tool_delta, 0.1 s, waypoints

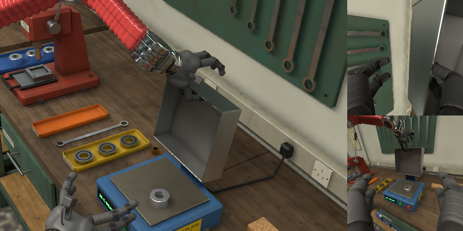R -92 775 825, 44 7 90, 90 6 -44, 126, tips 18 -74 147, 18 74 147, -18 74 147, -18 -74 147. L 147 712 1222, 67 57 47, -47 82 -32, 62, tips 18 39 146, 18 -39 146, -18 -39 147, -18 39 147. Camera 1124, 4 56 83, 100 -8 0

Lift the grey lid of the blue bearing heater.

R500499500500500500500 L500509499498500500501t500498500i500497500m500499500r500502499
